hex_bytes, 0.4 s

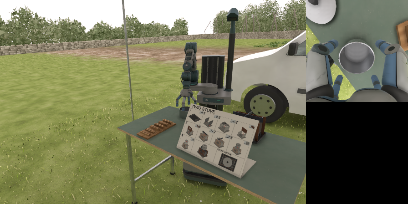R 260 596 1620, 0 100 0, -90 0 44, 143, tips 0 -81 158, 80 0 158, 0 81 157, -81 0 158. Base. Camera 1479, -2 32 95, 100 5 0

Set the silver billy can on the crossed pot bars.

7F87FB9F280080080040C8008988017688008018007577FC8A48007FD800800800
